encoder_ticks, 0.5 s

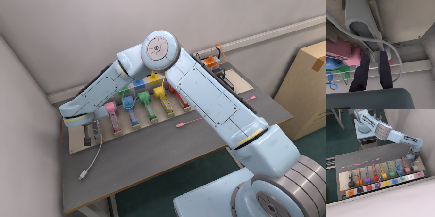R joints -14 66 53 88 -119 72 85, 588 406 72, 56 1 -83, -1 100 0, 21. Torso joints 527. Base. Camera 18 260 640, 65 -19 -73, -36 -93 -8
1886,2796,2654,3044,693,2863,3018,21,527,0,0,2048

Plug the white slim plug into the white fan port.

1883,2752,2689,3016,828,2913,2894,21,527,0,0,2048
